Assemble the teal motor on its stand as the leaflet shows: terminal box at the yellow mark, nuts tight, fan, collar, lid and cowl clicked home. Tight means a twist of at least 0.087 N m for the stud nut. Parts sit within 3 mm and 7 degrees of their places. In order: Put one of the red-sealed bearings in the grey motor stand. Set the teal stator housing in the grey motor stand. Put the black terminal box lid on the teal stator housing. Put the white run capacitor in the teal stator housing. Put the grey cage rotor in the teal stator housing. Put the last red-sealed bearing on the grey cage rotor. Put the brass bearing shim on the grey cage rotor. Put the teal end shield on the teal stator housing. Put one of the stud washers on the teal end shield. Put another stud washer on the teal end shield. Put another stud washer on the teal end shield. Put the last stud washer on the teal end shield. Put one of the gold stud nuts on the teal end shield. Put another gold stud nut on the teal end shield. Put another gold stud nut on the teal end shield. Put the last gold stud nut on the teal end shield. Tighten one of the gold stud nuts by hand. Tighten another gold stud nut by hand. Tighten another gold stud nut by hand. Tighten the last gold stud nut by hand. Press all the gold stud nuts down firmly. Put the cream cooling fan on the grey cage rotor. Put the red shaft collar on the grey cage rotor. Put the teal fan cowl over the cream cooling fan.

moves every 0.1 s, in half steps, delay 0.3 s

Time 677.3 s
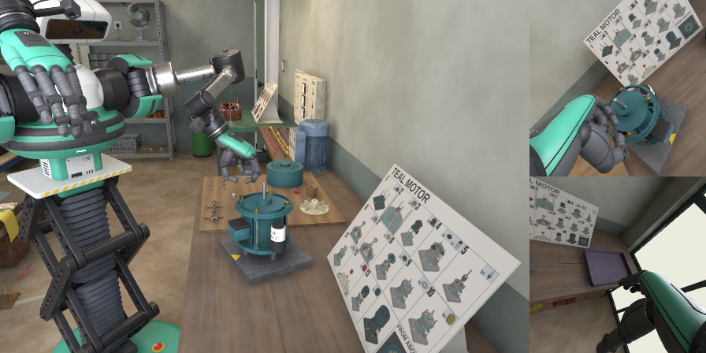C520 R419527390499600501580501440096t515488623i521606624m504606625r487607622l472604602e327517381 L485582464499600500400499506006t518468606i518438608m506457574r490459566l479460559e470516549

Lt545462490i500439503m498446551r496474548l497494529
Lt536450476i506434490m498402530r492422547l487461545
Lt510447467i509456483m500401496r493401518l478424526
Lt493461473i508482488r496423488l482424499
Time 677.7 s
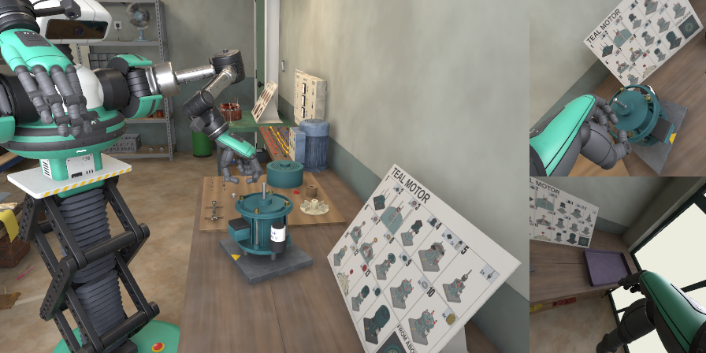C520 R419527390499600501580501440096t515488623i521606624m504606625r487607622l472604602e327517381 L484582464499600500400499506005t531462609i517428613m506457583r490461570l479461560e470516549

Lt491480484i505492493m501487492r500467482l494456486
Lt495497498i499506506m500507506r500490491l501491494
Lt497515510i492536523m499547521r501519512l501507505
Lt489530515i490570527m500588500r503566515l506536513
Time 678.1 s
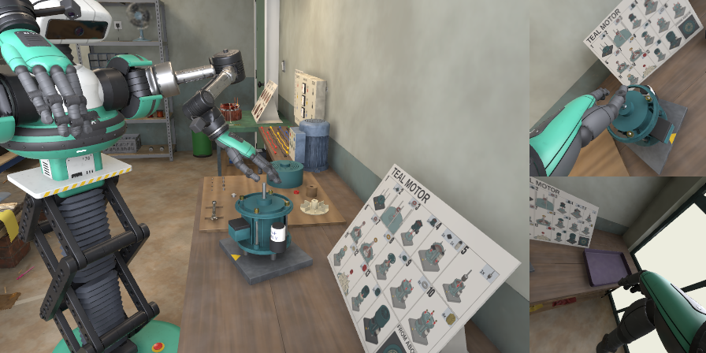C520 R419527390499600501580501440096t515488623i521606624m504606625r487607622l472604602e327517381 L484582464499600500400499506031t565403578i524363603m504352608r482368609l459395599e470516549

Lt477542510i495580515m501590468r506595484l515569494
Lt469543498i499554503m502559453r506578454l517568467
Lt475531495i501525497r504537453l507542460
Lt486517496i500505499m501504488l505511470
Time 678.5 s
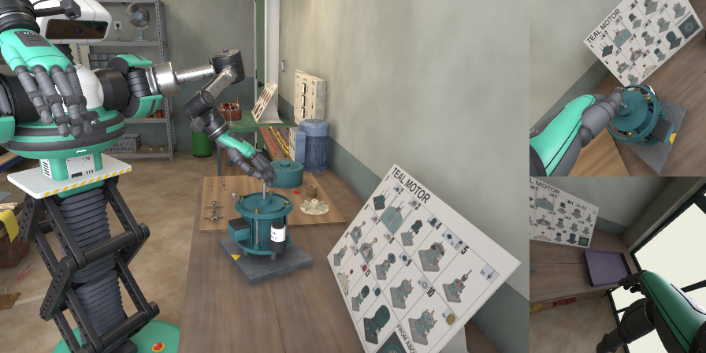C520 R419527390499600501580501440096t515488623i521606624m504606625r487607622l472604602e327517381 L484582464499600500400499506000t555410584i518393623m504398626r484384617l461394598e470516549

Lt493506497i500504499m501501494r501501493
L498500500500502500500m500500495r500499495
L492500505500506500500t498502498i501505498m500500496l501500498
L481500513502514500500e497496518
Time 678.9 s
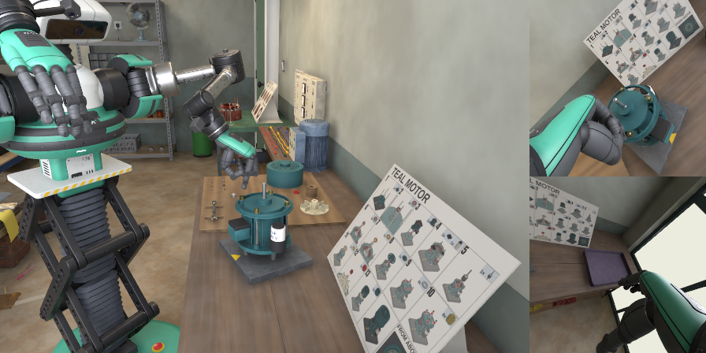C520 R419527390499600501580501440096t515488623i521606624m504606625r487607622l472604602e327517381 L484582464499600500400499506000t525453583i517446626m506456579r490461571l477462564e470516549

L467500518504524498500e494490526
L459498521504530498500
L458502523506534498500
L467500516506536498500
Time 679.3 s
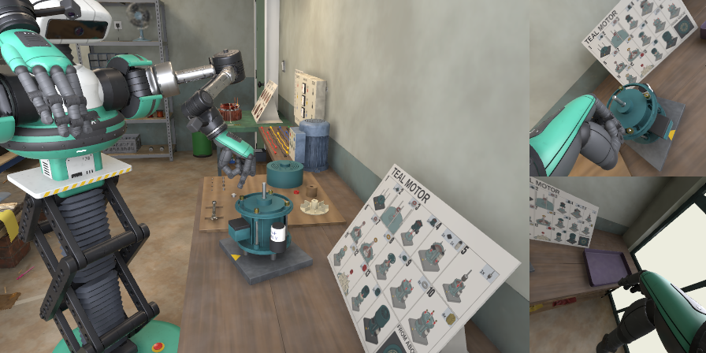C520 R419527389499600501580501440096t515488623i521606624m504606625r487607622l472604602e327517381 L482582465499600501401499511000t522456581i517452624m506456575r490460567l478462560e470516551

L480502507506536498500
L494500496506536498500
L509500487504536498500
L520502477504536498500
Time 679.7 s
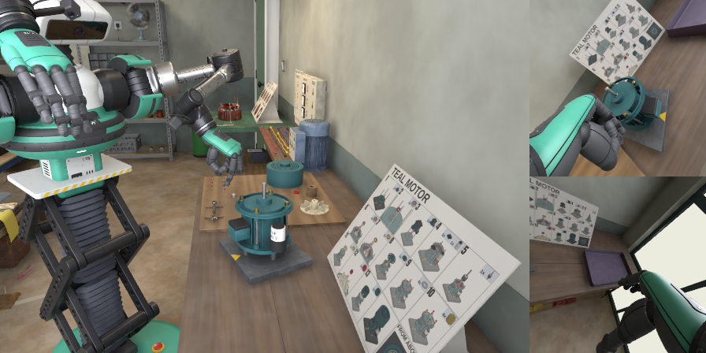C520 R419527390499600501580501440096t515488623i521606624m504606625r487607622l472604602e327517381 L474582470502600505406500535000t522456581i518452624m506456574r490460566l478462560e469516558

L530502472504536496500
L536502466502536496500e501494490
L540500465502536496500
L541500463502536494500
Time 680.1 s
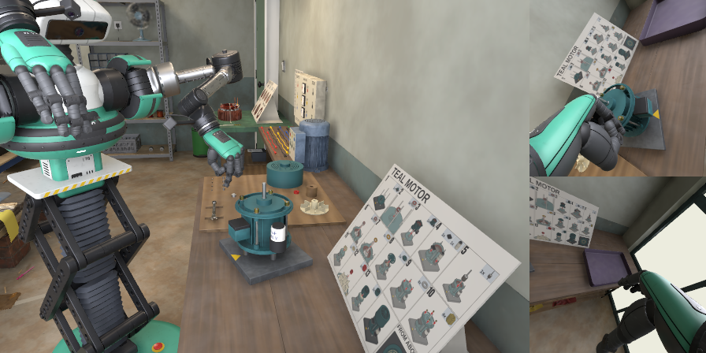C520 R419527390499600501580501440096t515488623i521606624m504606625r487607622l472604602e327517381 L476582467506599508420500559000t522456581i518452624m506456574r490460566l478462560e468517561

L541502463502536494500
L543502463502534496500
L540500465500534496500
L536502468500530494500
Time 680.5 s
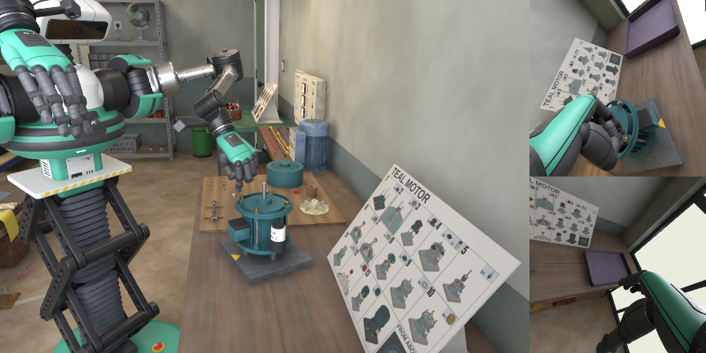C520 R419527390499600500580501440096t515488623i521606624m504606625r487607622l472604602e327517381 L484583459512599509439500579000t522456581i518452624m506456574r490460566l478462560e469516558

L521514481500520496500
L509522493
L502516498498502500500
L500506500
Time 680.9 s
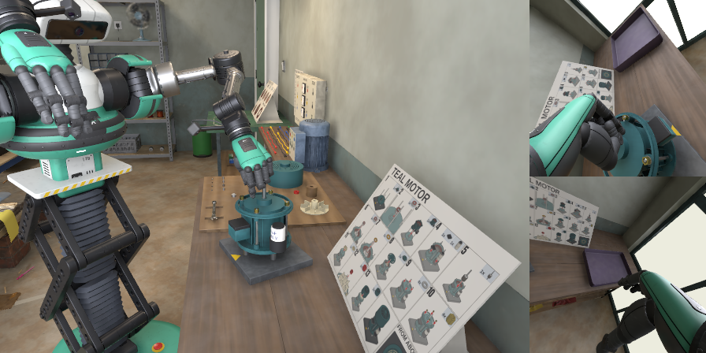C520 R419527390499600500580501440096t515488623i521606624m504606625r487607622l472604602e327517381 L493583452517598508461499592000t522456581i518452624m506456574r490460566l478462560e470517553

hold
hold
L501494486
L504492472e502490472
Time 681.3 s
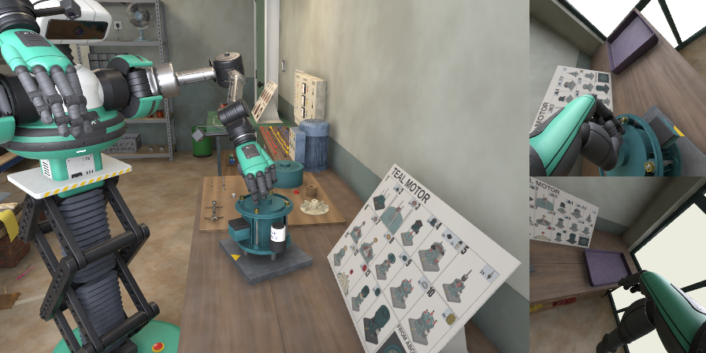C520 R419527390499600500580501440096t515488623i521606624m504606625r487607622l472604602e327517381 L494587451518598507464500593000t522456581i518452624m506456574r490460566l478462560e470518552

L502494472e502490470
L501498478
L499506490
L500514498
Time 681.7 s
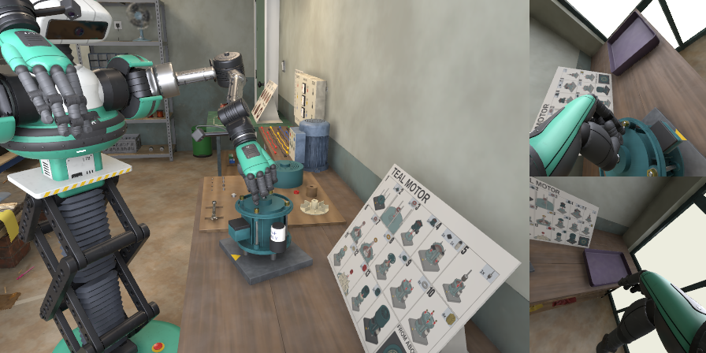C520 R419527390499600500580501440096t515488623i521606624m504606625r487607622l472604602e327517381 L495586448518598507464500593000t522456581i518452624m506456574r490460566l478462560e471518549

L500512502
Li499495502
Li499499501
Li499496502
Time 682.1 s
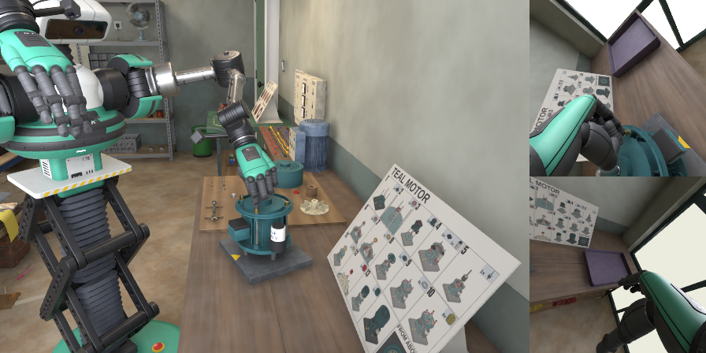C520 R419527390499600501580501440096t515488623i521606624m504606625r487607622l472604602e327517381 L495586444518598506464501593000t522456581i518453624m506456574r490460566l478462560e471517546

L502508504i499499501
L498500502i500499500
L494496500
L484498495i500502499
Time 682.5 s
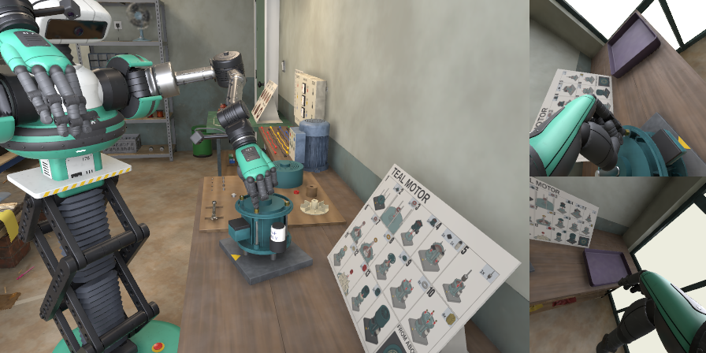C520 R419527390499600501580501440096t515488623i521606624m504606625r487607622l472604602e327517381 L495586444518598506465501593000t522456581i517453624m506456574r490460566l478462560e471518546

L476504494
L482510501i500502500
L491514507
L502510502
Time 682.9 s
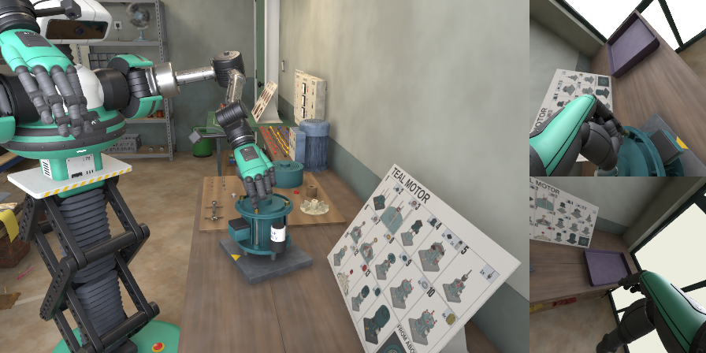C520 R419527390499600501580501440096t515488623i521606624m504606625r487607622l472604602e327517381 L493586444518598507464500593000t522456581i517452624m506456574r490460566l478462560e471517546

L505506492i500498501
L505500492
L506498496
L512498503
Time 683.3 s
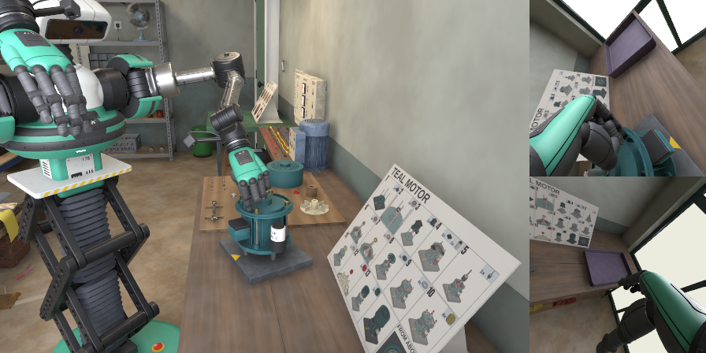C520 R419527390499600500580501440096t515488623i521606624m504606625r487607622l472604602e327517381 L491589444518598507464500593000t522456581i518454624m506456574r490460566l478462560e471518546

L518500507
L523500512
L527500514e502498506
L527502514i499500500e500496506
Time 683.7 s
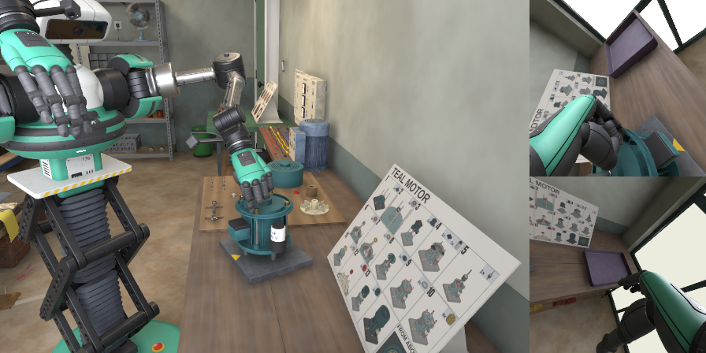C520 R419527389499600501580501440096t515488623i521606624m504606625r487607622l472604602e327517381 L493589443518598507464500593000t522456581i517452625m506456574r490460566l478462560e471519545

Le498496504
L525502516
L523502518
L523502520
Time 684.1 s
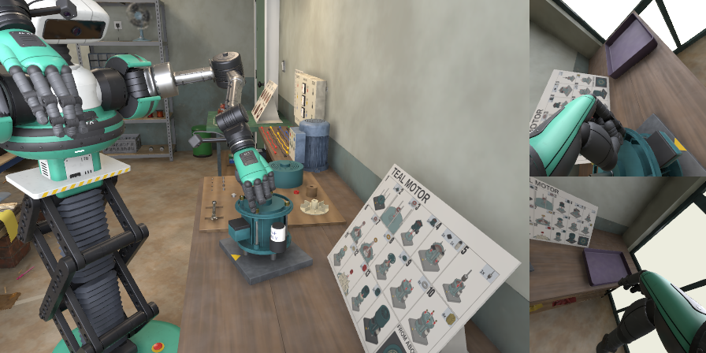C520 R418527389500600501580501440096t515488623i521606624m504606625r487607622l472604602e327517381 L493588443517598506466500594000t522456581i518452625m506456574r490460566l478462560e471518545

L523502522
hold
L525502520i499503499
L525502520i499505498
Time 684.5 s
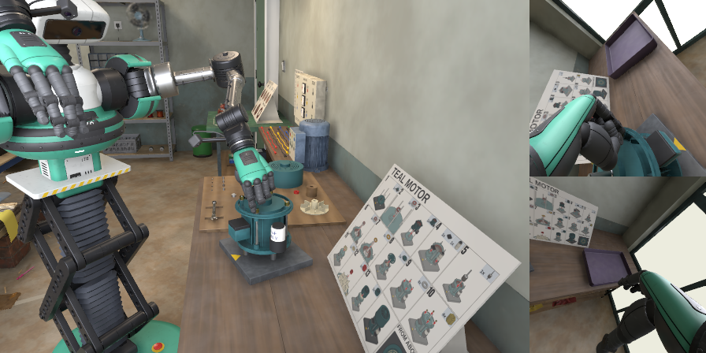C520 R418527389500600501580501440096t515488623i521606624m504606625r487607622l472604602e327517381 L493588444517598506466501594000t522456581i518451625m506456574r490460566l478462560e471518546

L525502520
L527502520
L527502522i499505498
L526502524i500506498
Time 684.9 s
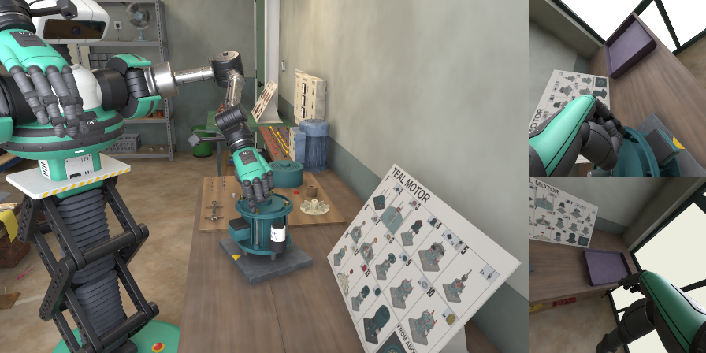C520 R418527389500600501580501440096t515488623i521606624m504606625r487607622l472604602e327517381 L493588444517598506466501594000t522456581i517448626m506456574r490460566l478462560e471518547

L526502524i500507498
L526502526i500509497
L524502528
L524502530i501511496
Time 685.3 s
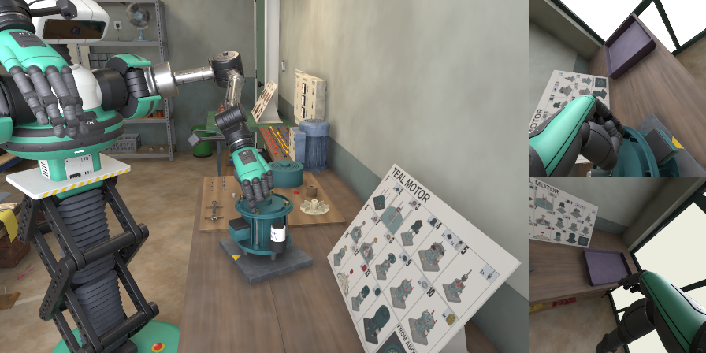C520 R418527389500600501580501440096t515488623i521606624m504606625r487607622l472604602e327517381 L492588445517598505466501594000t522456581i516446626m506456574r490460566l478462560e471518548

L524502532i501514496
L524502536i502516495
L519500539i502519494
L516498537i503522493
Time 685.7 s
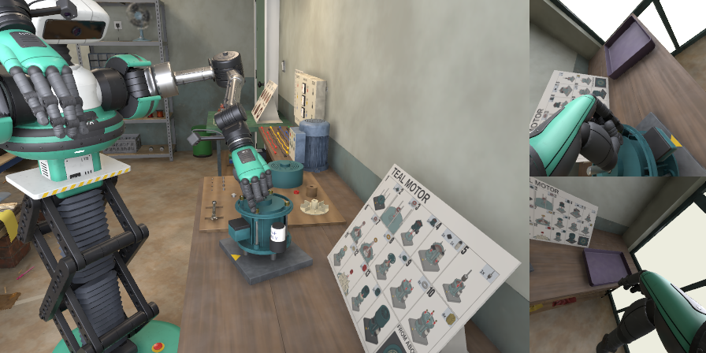C520 R418527388500600501580501440096t515488623i521606624m504606625r487607622l472604602e327517381 L492588446517598505467501594000t522456581i516442627m506456574r490460566l478462560e471518549

L514496531i503527492
L522494524i504531491
L533494520i506534490
L533498522i506533490
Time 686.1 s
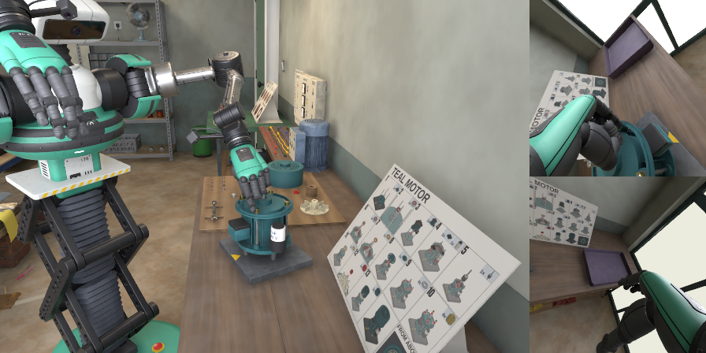C520 R418528388499600501580501440096t515488623i521606624m504606625r487607622l472604602e327517381 L491588448517598505467501594000t522456581i515433628m506456574r490460566l478462560e470518552

Li503515494
Li500501500
Li499497501
Li499496502
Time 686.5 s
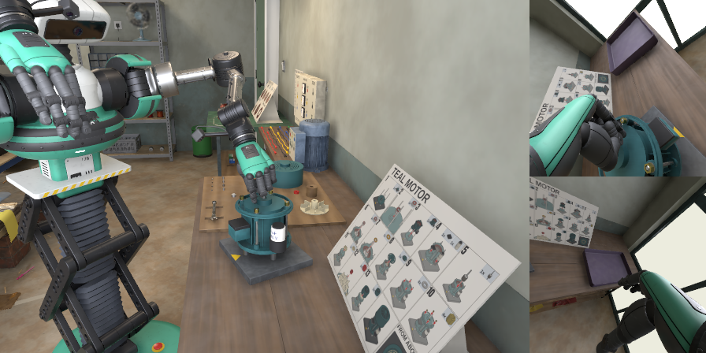C520 R419527390499600501580501440096t515488623i521606624m504606625r487607622l472604602e327517381 L495587451518598506465500594000t521457581i518459622m506456574r490460566l478462560e470518553

Li499496502
L500498500i499496501
L500498500i500498501
Li499497501
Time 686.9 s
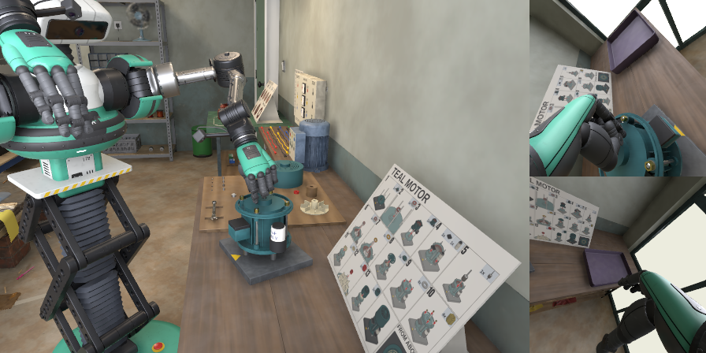C520 R419527389499600501580501440096t515488623i521606624m504606625r487607622l472604602e327517381 L495587451518598507464500593000t521456581i518457623m506456574r490460566l478462559e470518552

Li500499500
Li500499500
hold
L492502497
